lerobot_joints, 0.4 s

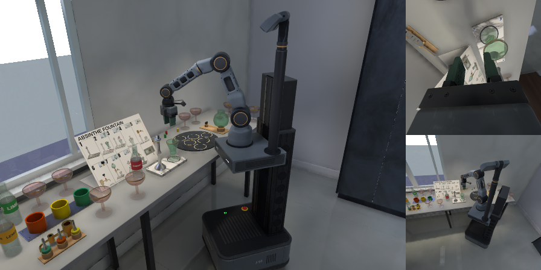R joints 24 14 110 0 56 -52, 435 -164 225, -1 0 -100, -48 88 1, 40. Torso joints 494. Base. Camera 675 1358 811, -25 -88 -40, -96 29 -2
{"j1.pos": 23.6, "j2.pos": 14.3, "j3.pos": 110.0, "j4.pos": 0.0, "j5.pos": 56.4, "j6.pos": -52.4, "grip.pos": 42, "t1.pos": 494.2, "forward.pos": 0.0, "left.pos": 0.0, "turn_left.pos": 0.0}

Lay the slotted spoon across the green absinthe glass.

{"j1.pos": 32.4, "j2.pos": 32.0, "j3.pos": 84.4, "j4.pos": 5.5, "j5.pos": 62.4, "j6.pos": -75.1, "grip.pos": 42, "t1.pos": 494.2, "forward.pos": 0.0, "left.pos": 0.0, "turn_left.pos": 0.0}
